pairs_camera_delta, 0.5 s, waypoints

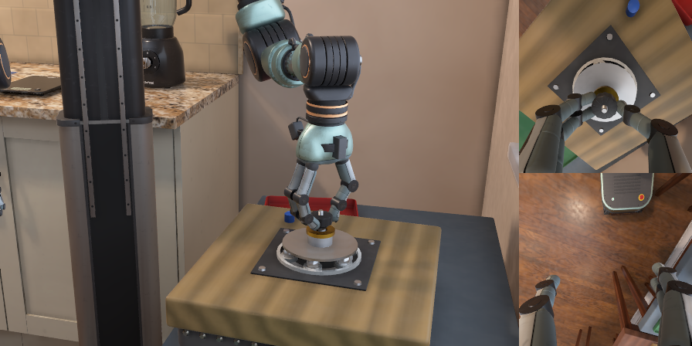R -447 47 933, -1 94 33, 99 -5 16, 126, tips 0 -75 146, 12 74 147, -12 74 147. L 95 64 1005, -1 94 33, 86 -16 48, 26, tips 0 22 145, 12 -21 146, -12 -21 146. Base. Camera 561, 1 -94 -33

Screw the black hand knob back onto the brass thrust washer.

R: position x=+0 y=+0 z=+0 | L: position x=-1 y=+1 z=+0 rotation rx=-0.5 ry=+63.4 rz=+22.2 grip=-15 thumb thumb_x=+0 thumb_y=-21 thumb_z=-8 index index_x=+0 index_y=+17 index_z=-6 middle middle_x=+0 middle_y=+16 middle_z=-6 | base forward=+0 left=+0 turn_left=+0.0
